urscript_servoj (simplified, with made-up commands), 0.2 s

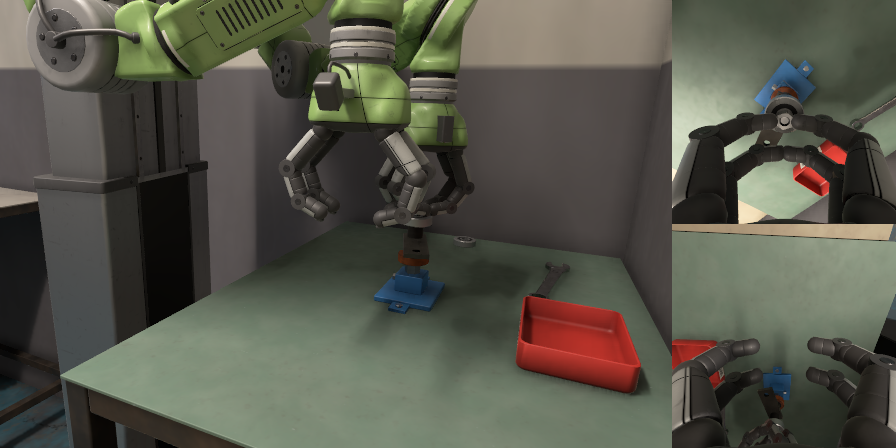R joints 2 -63 72 104 120 148 -56, 288 -206 150, 0 0 -100, -99 11 0, 47, tips 18 -31 131, 18 31 130, -18 32 131, -18 -32 131. L joints -40 -36 80 62 51 -136 -60, 346 -26 121, 0 0 -100, 87 48 0, 12, tips 19 14 131, 18 -14 130, -18 -6 127, -18 6 127. Torso joints 817. Base. Camera 373 -645 260, -22 94 -25, 97 24 3
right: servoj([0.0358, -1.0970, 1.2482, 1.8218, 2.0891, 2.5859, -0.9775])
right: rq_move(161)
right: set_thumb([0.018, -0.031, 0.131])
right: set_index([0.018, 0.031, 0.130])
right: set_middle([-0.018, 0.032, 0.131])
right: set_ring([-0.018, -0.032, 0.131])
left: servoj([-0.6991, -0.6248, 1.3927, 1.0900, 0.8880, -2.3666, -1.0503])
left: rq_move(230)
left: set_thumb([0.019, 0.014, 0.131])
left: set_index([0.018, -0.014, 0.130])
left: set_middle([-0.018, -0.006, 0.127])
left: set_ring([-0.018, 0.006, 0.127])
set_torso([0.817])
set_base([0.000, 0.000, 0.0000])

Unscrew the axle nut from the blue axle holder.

right: set_thumb([0.018, -0.032, 0.131])
right: set_index([0.018, 0.031, 0.131])
left: servoj([-0.6762, -0.6498, 1.4467, 1.0376, 0.8484, -2.3189, -0.5671])
left: rq_move(255)
left: set_thumb([0.019, 0.009, 0.128])
left: set_index([0.018, -0.005, 0.126])
left: set_middle([-0.018, -0.005, 0.126])
left: set_ring([-0.018, 0.005, 0.126])
